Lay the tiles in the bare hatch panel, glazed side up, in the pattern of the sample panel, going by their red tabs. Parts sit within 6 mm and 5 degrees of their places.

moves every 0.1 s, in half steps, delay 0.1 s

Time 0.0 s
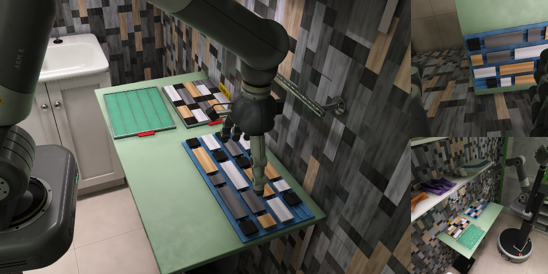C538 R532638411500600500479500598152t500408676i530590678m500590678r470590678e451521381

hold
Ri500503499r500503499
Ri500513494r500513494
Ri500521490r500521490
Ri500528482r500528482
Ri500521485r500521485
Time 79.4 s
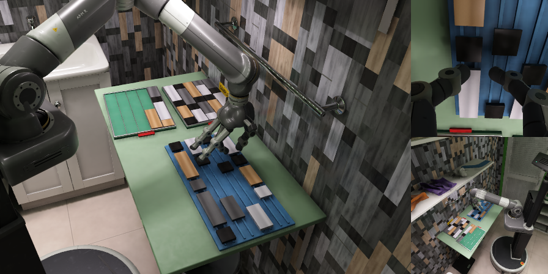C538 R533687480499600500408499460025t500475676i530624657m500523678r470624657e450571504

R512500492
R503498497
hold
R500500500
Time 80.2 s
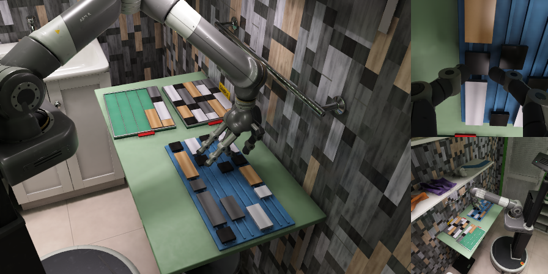C538 R537688477500600500408500460025t500475676i530624657m500523678r470624657e454573502

R500518500t500504500m500496500
R500510500t500505500
Rt500505500m500495500
Rt500505500m500495500
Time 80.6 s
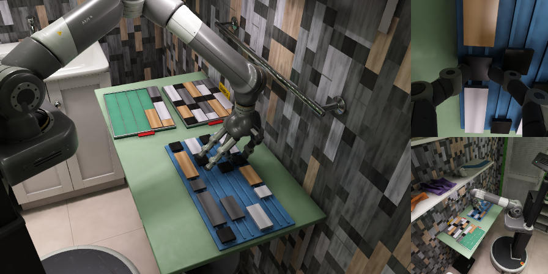C538 R537692477500600500408500460021t500477676i530624657m500521678r470624657e455575503

Rt500505500m500495500
Rt500501500m500499500
Rt500504498i500498502m500493497r500498501
Rt500509496i500493506m500486494r500495505
Rt500512495m500482492r500493506
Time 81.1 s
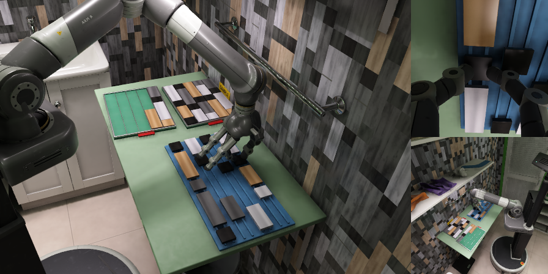C538 R537692477500600500408500460017t500479676i530624657m500520679r470624658e455575503

Ri500492506r500492506
Ri500492506r500492506
R498498501i500492506r500492506
R498492501i500492505r500492505
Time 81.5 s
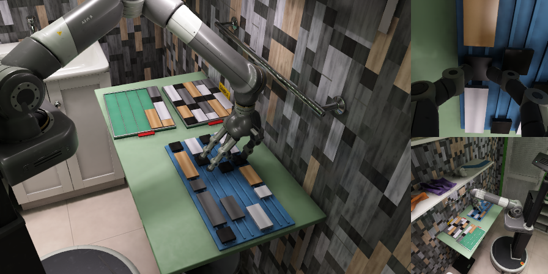C538 R537692477500600500408500460017t500479676i530616664m500520678r470615665e455575503

R499484503i500492505r500492505
R491480510i500492505r500492505
R477480520i500492505r500492505
R461484535498502501500i500492505r500492505
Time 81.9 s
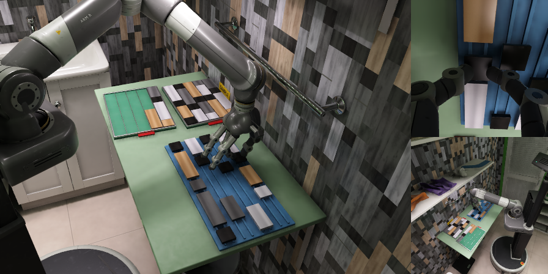C538 R536690478500600500408500460017t500479676i530606671m500520678r470606670e453573503

R447490548499502503500
R436496560499502503500
R429498565e433492538
R424500568499502503500
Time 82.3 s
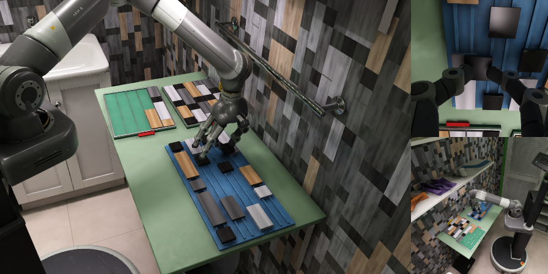C538 R525687488499600500408499461017t500479676i530599675m500520678r470599675e442569509

R425500570
R426500568499500504500
R426500568499502504500
R426500568499502503500
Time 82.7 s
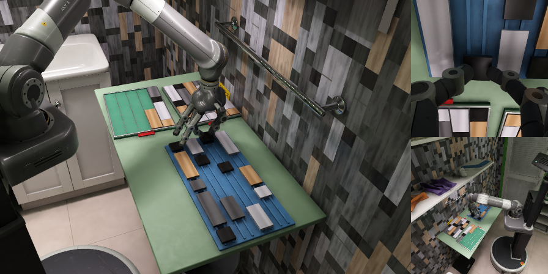C538 R508687503498600499407498462017t500479676i530598675m500520678r470598675e426567516

R424500568499502503500
R424500568499502504500
R426500568
R427500570499500503500
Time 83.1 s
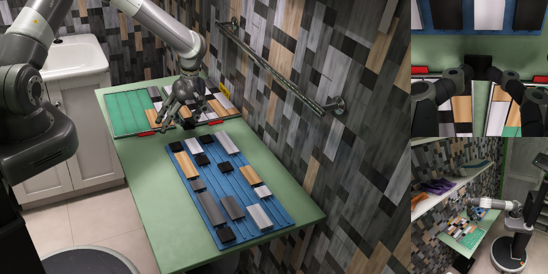C538 R491687519496600498407496464017t500479676i530598675m500520678r470598675e410566520

R425500570499502503500
R424500568499502504500
R426500568
R426502568499500503500
